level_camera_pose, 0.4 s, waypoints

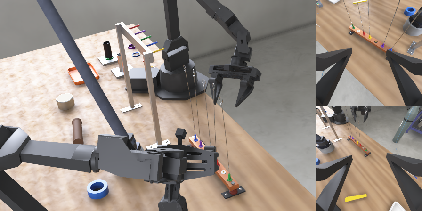R -5 656 878, 36 53 77, 93 -12 -36, 66. L 96 781 1290, -35 66 -67, -84 9 53, 66. Camera 927, -7 51 86, 99 13 0
R499664470536553577593488464066 L524695572465566433416509553066

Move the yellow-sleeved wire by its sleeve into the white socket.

R499664470536552577593488464066 L522703564450570448432505573040
